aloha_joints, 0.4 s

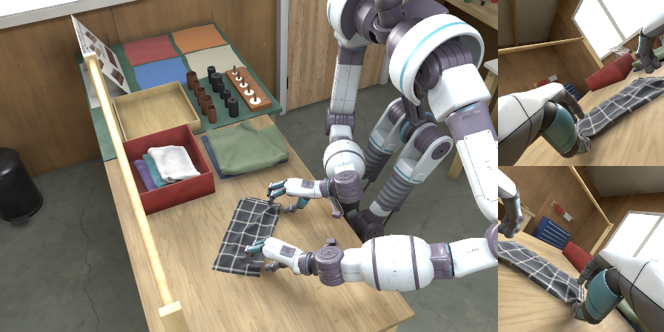R joints 23 1 -64 106 -70 -105 77, 469 96 42, 44 -32 -84, 68 -49 54, 42, tips 21 26 153, 30 89 155, 6 89 154. L joints 22 62 -30 106 124 -13 -74, 614 284 44, 40 -37 -84, -62 56 -54, 42, tips 21 -27 154, 29 -89 154, 6 -89 155. Torso joints 495. Base. Camera 868 1005 1221, -22 -67 -71, -94 35 -4
[0.384, 1.083, -0.527, 1.850, 2.165, -0.226, -1.297, 0.35, 0.021, -0.027, 0.154, 0.029, -0.089, 0.154, 0.006, -0.089, 0.155, 0.408, 0.010, -1.110, 1.848, -1.229, -1.825, 1.352, 0.36, 0.021, 0.026, 0.153, 0.030, 0.089, 0.155, 0.006, 0.089, 0.154, 0.495, 0.000, 0.000, 0.000]

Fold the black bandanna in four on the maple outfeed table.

[0.447, 1.199, -0.641, 1.915, 2.136, -0.142, -1.180, 0.35, 0.021, -0.026, 0.154, 0.030, -0.089, 0.154, 0.006, -0.089, 0.155, 0.363, -0.025, -1.085, 1.898, -1.242, -1.804, 1.288, 0.36, 0.021, 0.027, 0.153, 0.030, 0.090, 0.155, 0.006, 0.089, 0.155, 0.495, 0.000, 0.000, 0.000]
